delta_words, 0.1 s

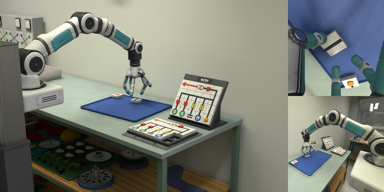R -54 639 2360, 0 100 -1, -88 0 47, 60, tips 0 -38 147, 113 -37 129, 22 31 147, -22 31 147, -113 -36 129. Base. Camera 1574, 0 27 96, 100 1 0

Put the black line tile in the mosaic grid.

R left 1 down 19 away 9 tipaway 0 open 1t500500500i500500500m500500499r500500500l500500500 B500500500
